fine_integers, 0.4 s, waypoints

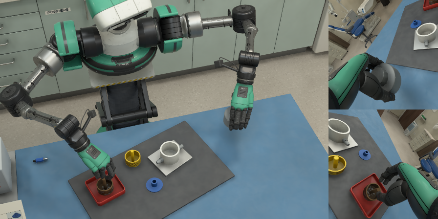R 604 -163 967, 1 0 -100, 71 71 1, 25, tips 15 27 124, 24 67 126, 6 67 125, -10 40 65, -22 39 59. L 519 337 1014, 0 -1 -100, -89 46 -1, 79, tips 15 1 125, 21 -97 127, 4 -89 126, -12 -92 122, -27 -93 108. Base. Camera 1546 -167 2294, -65 15 -74, 24 97 -1
60360,-16296,96693,11993,28994,83,2541,1460,2667,12427,2372,6714,12559,593,6702,12527,-996,4040,6481,-2166,3903,5903,51923,33664,101405,16354,-26764,208,7931,1502,111,12493,2060,-9707,12677,385,-8932,12619,-1235,-9199,12179,-2703,-9256,10797,0,0,0

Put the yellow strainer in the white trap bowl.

55699,-10493,99275,12124,28930,71,2574,1469,2658,12429,2401,6809,12559,590,6703,12524,-995,4038,6618,-2161,3922,5928,51894,33685,101437,16354,-26766,212,6414,1559,-1782,12592,1988,-9138,12786,448,-8226,12475,-1236,-9215,12179,-2715,-9331,10767,1,0,0
